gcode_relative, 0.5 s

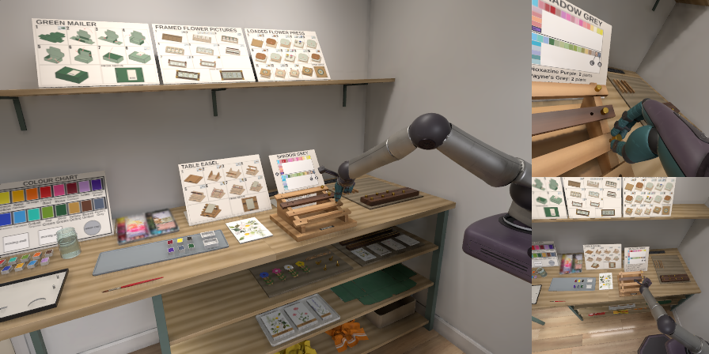R 662 221 116, 32 -1 -95, 67 -70 24, 4, tips 15 35 125, 24 53 125, 7 57 126, -10 43 56, -22 41 51. Base. Camera -350 997 580, 88 -38 -27, -40 -91 -4

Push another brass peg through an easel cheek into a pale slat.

G91 G1 X5.5 Y0.7 Z-14.8 A0.0 B0.0 C0.0 S0.0
